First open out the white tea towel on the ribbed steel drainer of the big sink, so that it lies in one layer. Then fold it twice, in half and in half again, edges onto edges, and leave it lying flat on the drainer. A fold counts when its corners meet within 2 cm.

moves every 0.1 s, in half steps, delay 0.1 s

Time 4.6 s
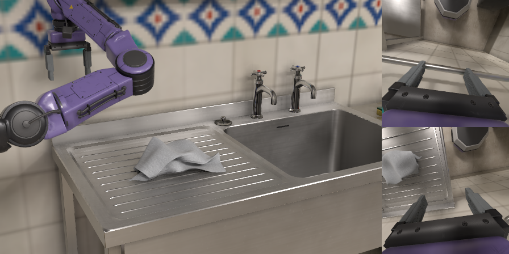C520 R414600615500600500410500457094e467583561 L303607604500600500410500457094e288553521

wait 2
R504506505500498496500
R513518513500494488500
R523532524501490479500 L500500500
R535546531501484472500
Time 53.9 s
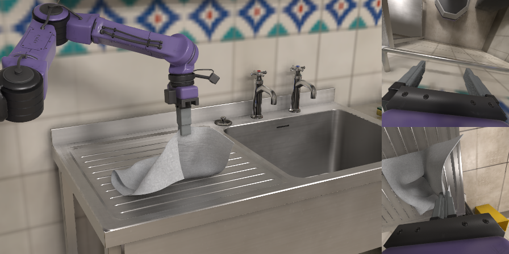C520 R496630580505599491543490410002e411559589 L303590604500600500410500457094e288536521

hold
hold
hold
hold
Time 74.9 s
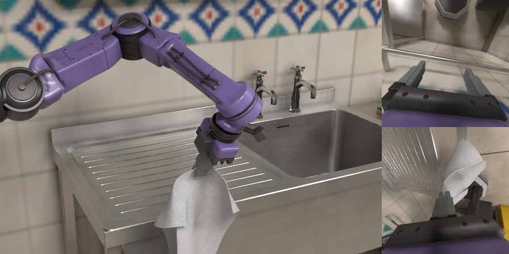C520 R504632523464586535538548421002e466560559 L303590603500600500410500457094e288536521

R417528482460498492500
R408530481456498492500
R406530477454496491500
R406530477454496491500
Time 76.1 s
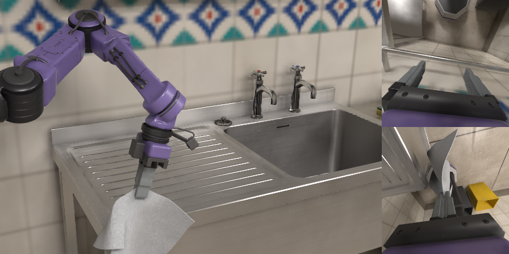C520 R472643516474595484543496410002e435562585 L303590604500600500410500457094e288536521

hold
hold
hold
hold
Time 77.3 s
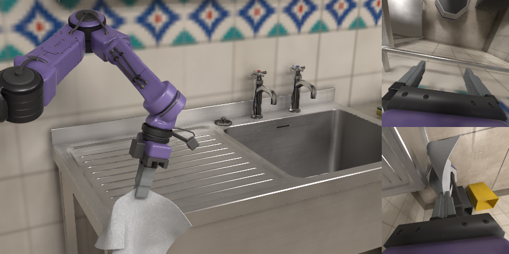C520 R472643516474595484543496410002e435562585 L303590604500600500410500457094e288536521

hold
hold
hold
hold
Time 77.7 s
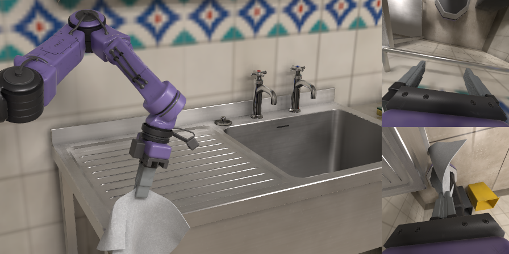C520 R472643516474595484543496410002e435562585 L303590604500600500410500457094e288536521

hold
hold
hold
hold
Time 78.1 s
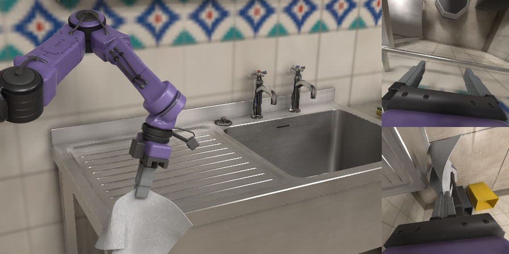C520 R472643516474595484543496410002e435562585 L303590604500600500410500457094e288536521

hold
hold
hold
hold
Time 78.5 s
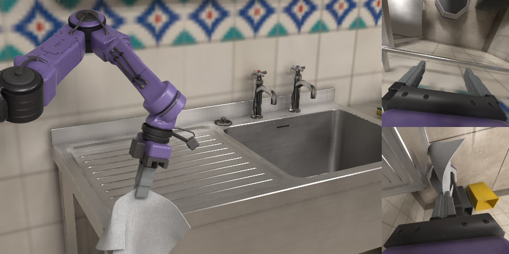C520 R472643516474595484543496410002e435562585 L303590604500600500410500457094e288536521

hold
hold
hold
hold
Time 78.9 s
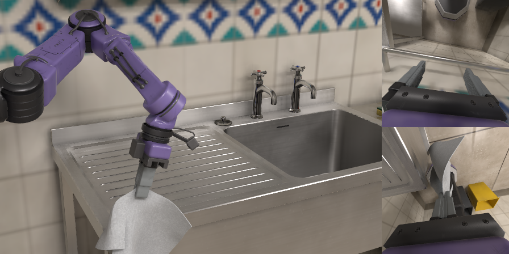C520 R472643516474595484543496410002e435562585 L303590604500600500410500457094e288536521

hold
hold
hold
hold
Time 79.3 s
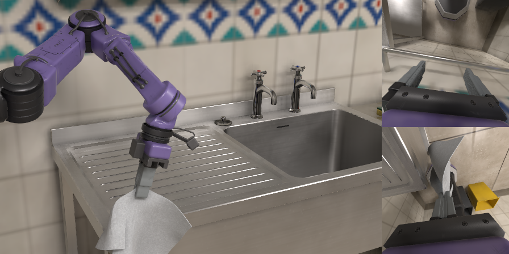C520 R472643516474595484543496410002e435562585 L303590604500600500410500457094e288536521

hold
hold
hold
hold
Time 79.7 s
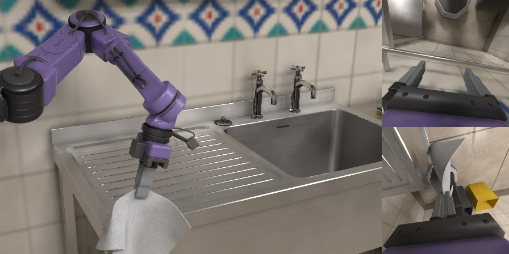C520 R472643516474595484543496410002e435562585 L303590604500600500410500457094e288536521

hold
hold
hold
hold
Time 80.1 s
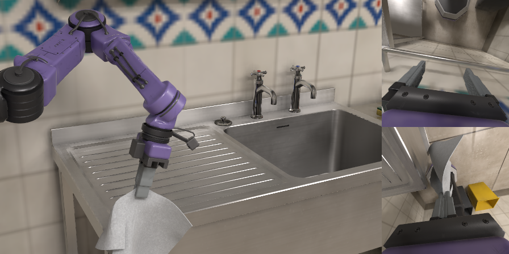C520 R472643516474595484543496410002e435562585 L303590604500600500410500457094e288536521

hold
hold
hold
hold
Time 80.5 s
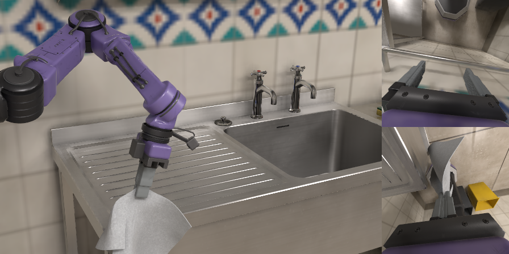C520 R472643516474595484543496410002e435562585 L303590604500600500410500457094e288536521

hold
hold
hold
hold
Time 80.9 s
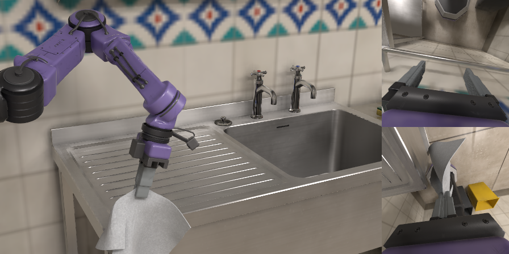C520 R472643516474595484543496410002e435562585 L303590604500600500410500457094e288536521

hold
hold
hold
hold
